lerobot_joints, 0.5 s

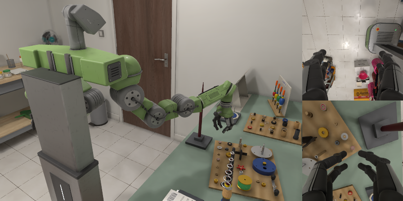R joints 26 42 36 23 44 -125 -54, 613 -454 114, 0 0 -100, 30 95 0, 27, tips 18 -21 146, 18 22 147, -18 21 147, -18 -21 146. L joints 99 -54 88 82 114 155 105, 36 472 101, 0 0 -100, 0 -100 0, 126, tips 18 74 147, 18 -74 147, -18 -74 147, -18 74 147. Torso joints 687. Base. Camera -549 -761 820, 75 52 -41, 56 -83 -3
{"right_j1.pos": 25.7, "right_j2.pos": 42.1, "right_j3.pos": 35.5, "right_j4.pos": 22.6, "right_j5.pos": 43.9, "right_j6.pos": -125.1, "right_j7.pos": -54.2, "right_grip.pos": 21, "right_thumb_x.pos": 18.4, "right_thumb_y.pos": -21.3, "right_thumb_z.pos": 146.3, "right_index_x.pos": 18.4, "right_index_y.pos": 21.5, "right_index_z.pos": 146.6, "right_middle_x.pos": -18.4, "right_middle_y.pos": 21.3, "right_middle_z.pos": 146.6, "right_ring_x.pos": -18.4, "right_ring_y.pos": -21.4, "right_ring_z.pos": 146.2, "left_j1.pos": 99.3, "left_j2.pos": -53.9, "left_j3.pos": 87.7, "left_j4.pos": 81.6, "left_j5.pos": 113.9, "left_j6.pos": 155.0, "left_j7.pos": 104.6, "left_grip.pos": 100, "left_thumb_x.pos": 18.4, "left_thumb_y.pos": 74.0, "left_thumb_z.pos": 146.6, "left_index_x.pos": 18.4, "left_index_y.pos": -74.1, "left_index_z.pos": 146.5, "left_middle_x.pos": -18.4, "left_middle_y.pos": -74.1, "left_middle_z.pos": 146.5, "left_ring_x.pos": -18.4, "left_ring_y.pos": 74.1, "left_ring_z.pos": 146.5, "t1.pos": 687.1, "forward.pos": 0.0, "left.pos": 0.0, "turn_left.pos": 0.0}

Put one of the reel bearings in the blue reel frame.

{"right_j1.pos": 25.4, "right_j2.pos": 45.8, "right_j3.pos": 22.5, "right_j4.pos": 25.2, "right_j5.pos": 37.7, "right_j6.pos": -114.1, "right_j7.pos": -72.8, "right_grip.pos": 21, "right_thumb_x.pos": 18.4, "right_thumb_y.pos": -21.1, "right_thumb_z.pos": 146.1, "right_index_x.pos": 18.4, "right_index_y.pos": 21.2, "right_index_z.pos": 146.7, "right_middle_x.pos": -18.4, "right_middle_y.pos": 21.6, "right_middle_z.pos": 146.5, "right_ring_x.pos": -18.4, "right_ring_y.pos": -21.8, "right_ring_z.pos": 146.3, "left_j1.pos": 99.4, "left_j2.pos": -53.8, "left_j3.pos": 87.7, "left_j4.pos": 81.5, "left_j5.pos": 113.9, "left_j6.pos": 155.0, "left_j7.pos": 104.6, "left_grip.pos": 100, "left_thumb_x.pos": 18.4, "left_thumb_y.pos": 74.0, "left_thumb_z.pos": 146.6, "left_index_x.pos": 18.4, "left_index_y.pos": -74.1, "left_index_z.pos": 146.5, "left_middle_x.pos": -18.4, "left_middle_y.pos": -74.1, "left_middle_z.pos": 146.5, "left_ring_x.pos": -18.4, "left_ring_y.pos": 74.1, "left_ring_z.pos": 146.5, "t1.pos": 687.1, "forward.pos": 0.1, "left.pos": -0.1, "turn_left.pos": 0.0}
